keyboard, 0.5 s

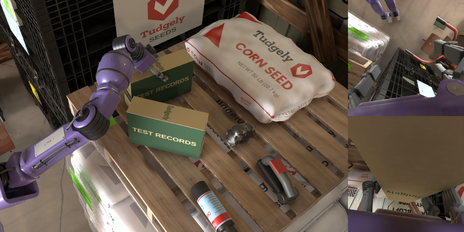R -23 1110 1121, 53 80 29, -48 0 88, 84. L -868 924 1012, 0 100 0, -99 0 15, 128. Camera 1400, 3 78 62, 100 -4 0

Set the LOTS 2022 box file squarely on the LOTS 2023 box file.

R> r26 x11
